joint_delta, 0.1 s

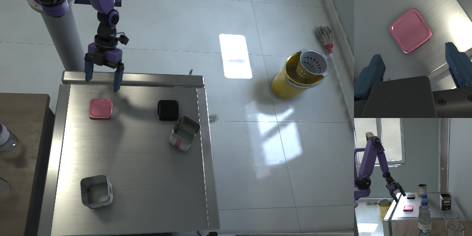R joints -22 -37 20 147 -83 31 166, 341 203 945, 51 -14 -85, -42 -90 -11, 94. Camera 813 323 1726, -40 14 -91, 5 99 14

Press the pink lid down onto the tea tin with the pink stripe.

R616339549493424523560500
